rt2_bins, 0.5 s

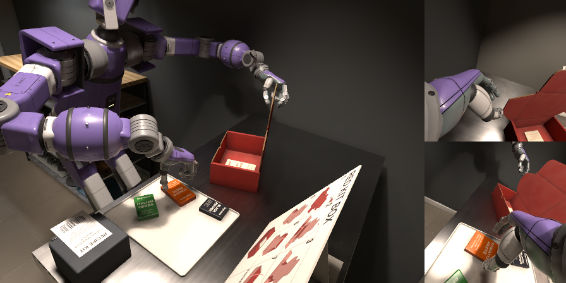R 466 -180 59, 1 0 -100, 33 94 1, 68, tips 15 5 124, 24 88 125, 6 88 125, -10 40 66. L 603 263 183, 21 -74 -64, -96 -27 0, 26, tips 15 -27 124, 24 -67 125, 6 -67 125, -10 -40 66. Base. Camera 818 -703 558, -37 78 -50, 89 46 5

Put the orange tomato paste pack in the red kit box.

0 128 126 99 128 128 122 70 128 128 128 128 128 128 128 128 128 128 128 128 128 128 128 128 128 128 187 128 128 128 128 128 128 128 128 128 128 128 128 128 128 128
